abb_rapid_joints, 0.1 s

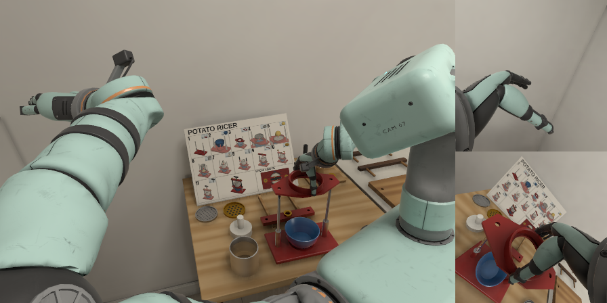R joints 117 64 -92 143 107 -108 159, 376 -136 249, 3 1 -100, 94 -33 3, 81, tips 13 -10 103, 18 93 101, 4 93 103. L joints 20 138 13 116 86 -72 172, 487 365 575, 92 -13 -36, -21 -96 -20, 81, tips 13 10 103, 18 -89 104, 3 -89 105. Torso joints 259. Base. Camera -83 376 745, 75 -44 -50, -54 -84 -7
T_ROB_R: MoveAbsJ [117.4,63.7,-92.3,142.9,107.2,-107.6,158.7], vmax, fine, tool0;
T_ROB_R: g_MoveTo 80.6;
T_ROB_R: Set_thumb [13.5,-9.7,103.0];
T_ROB_R: Set_index [18.1,93.4,101.4];
T_ROB_R: Set_middle [4.1,92.7,103.5];
T_ROB_L: MoveAbsJ [19.8,138.2,13.1,116.2,85.6,-72.1,172.1], vmax, fine, tool0;
T_ROB_L: g_MoveTo 80.6;
T_ROB_L: Set_thumb [12.7,10.3,103.3];
T_ROB_L: Set_index [17.8,-89.0,104.3];
T_ROB_L: Set_middle [3.4,-89.5,105.3];
Set_torso [259.4];
Set_base [0.0,0.0,0.0];

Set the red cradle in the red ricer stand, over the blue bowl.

T_ROB_R: MoveAbsJ [116.6,63.6,-92.5,143.2,105.8,-107.4,159.1], vmax, fine, tool0;
T_ROB_R: g_MoveTo 75.6;
T_ROB_R: Set_thumb [12.2,1.7,105.3];
T_ROB_R: Set_index [16.8,78.6,105.8];
T_ROB_R: Set_middle [4.0,83.5,105.6];
T_ROB_L: MoveAbsJ [19.7,138.2,13.1,116.1,85.5,-72.1,172.1], vmax, fine, tool0;
